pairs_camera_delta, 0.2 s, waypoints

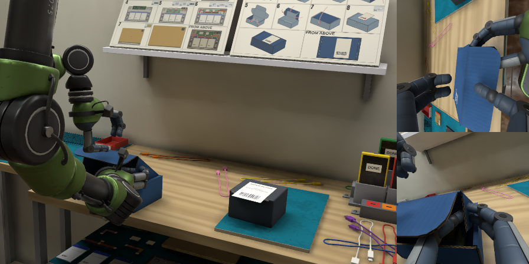R -167 105 1139, 29 -10 95, 93 28 -26, 0, tips 0 -1 142, 12 14 145, -12 16 145. L -227 30 1142, 44 68 59, -42 73 -54, 36, tips 0 27 129, 12 -26 130, -12 -26 130. Base. Camera 1308, 5 -97 -24

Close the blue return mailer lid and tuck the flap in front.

R: position x=+0 y=+0 z=+2 rotation rx=+0.0 ry=-0.2 rz=+0.1 thumb thumb_x=+0 thumb_y=+8 thumb_z=-4 index index_x=+0 index_y=-8 index_z=-3 middle middle_x=+0 middle_y=-10 middle_z=-4 | L: position x=+1 y=+13 z=+4 rotation rx=-0.5 ry=+0.6 rz=+0.8 grip=-1 thumb thumb_x=+0 thumb_y=-1 thumb_z=+0 index index_x=+0 index_y=+0 index_z=+0 middle middle_x=+0 middle_y=+0 middle_z=+0 | base forward=+0 left=+0 turn_left=+0.0
